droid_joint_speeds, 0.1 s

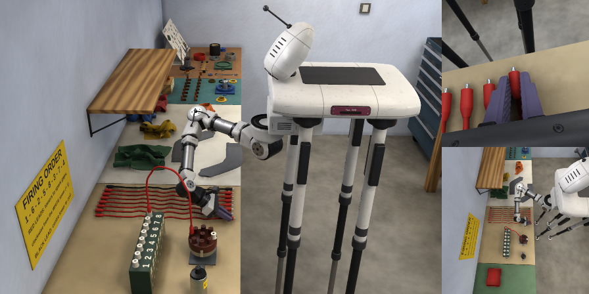R joints 41 94 -118 130 128 -74 71, 387 111 15, -78 0 -63, -1 100 1, 12. Torso joints 672. Base. Camera 344 1630 1202, 4 -87 -49, -100 -5 0

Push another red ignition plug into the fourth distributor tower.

[0.08, 0.14, 0.25, 0.05, 0.22, -0.16, 0.01, 1.00, 0.001, 0.000, 0.000, 0.00]
